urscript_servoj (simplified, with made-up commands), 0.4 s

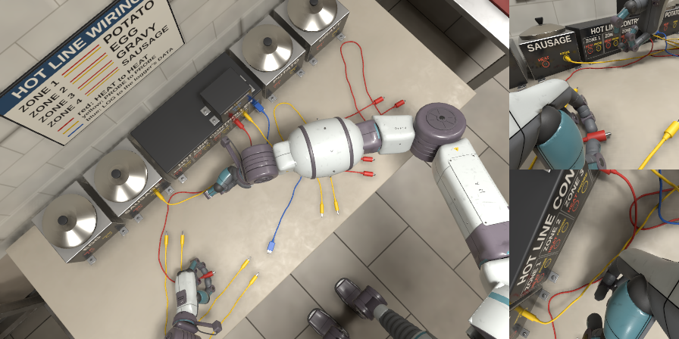R joints 80 38 -73 99 -110 63 -26, 741 10 88, 21 87 -44, 5 -46 -89, 12, tips 24 35 133, 26 81 135, 9 54 93. L joints 98 66 -117 114 -144 16 -108, 590 201 -2, -8 -40 -91, -95 31 -6, 0, tips 26 -42 132, 30 -71 134, 9 -54 82. Torso joints 500. Base. Camera 539 7 1260, 13 -12 -98, -73 -68 -2
right: servoj([1.3939, 0.6630, -1.2778, 1.7215, -1.9147, 1.1050, -0.4594])
right: rq_move(229)
right: set_thumb([0.024, 0.035, 0.133])
right: set_index([0.026, 0.081, 0.135])
right: set_middle([0.009, 0.054, 0.093])
left: servoj([1.7179, 1.1444, -2.0347, 1.9943, -2.5095, 0.2741, -1.8776])
left: rq_move(254)
left: set_thumb([0.026, -0.042, 0.132])
left: set_index([0.030, -0.071, 0.134])
left: set_middle([0.009, -0.054, 0.082])
set_torso([0.500])
set_base([0.000, 0.000, 0.0000])

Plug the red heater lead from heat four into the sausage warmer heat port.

right: servoj([1.3946, 0.6642, -1.2773, 1.7246, -1.9155, 1.1056, -0.4576])
right: set_middle([0.009, 0.054, 0.092])
left: servoj([1.7475, 1.1669, -2.0221, 2.0340, -2.4777, 0.3192, -1.8673])
left: rq_move(255)
left: set_thumb([0.027, -0.057, 0.125])
left: set_index([0.030, -0.056, 0.127])
left: set_middle([0.009, -0.055, 0.079])
